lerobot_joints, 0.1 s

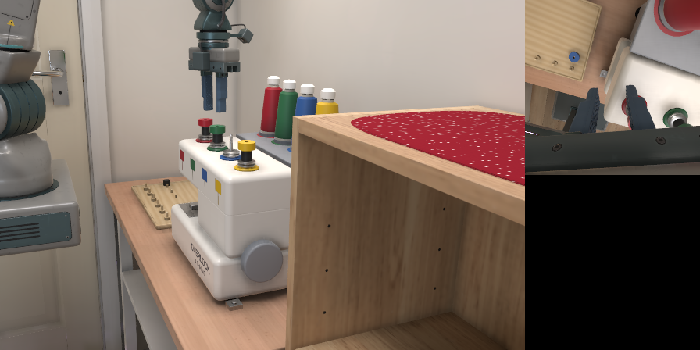R joints 42 10 42 115 -9 57 -20, 465 -31 989, 1 -1 -100, 41 -91 1, 30. Torso joints 450. Camera 114 -1116 1160, 38 88 -27, 92 -39 2
{"j1.pos": 41.7, "j2.pos": 10.3, "j3.pos": 41.6, "j4.pos": 115.0, "j5.pos": -8.6, "j6.pos": 57.1, "j7.pos": -19.8, "grip.pos": 27, "t1.pos": 449.6}

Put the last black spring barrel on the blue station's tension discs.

{"j1.pos": 33.3, "j2.pos": 13.2, "j3.pos": 43.3, "j4.pos": 116.7, "j5.pos": -11.3, "j6.pos": 54.2, "j7.pos": -10.2, "grip.pos": 27, "t1.pos": 449.6}
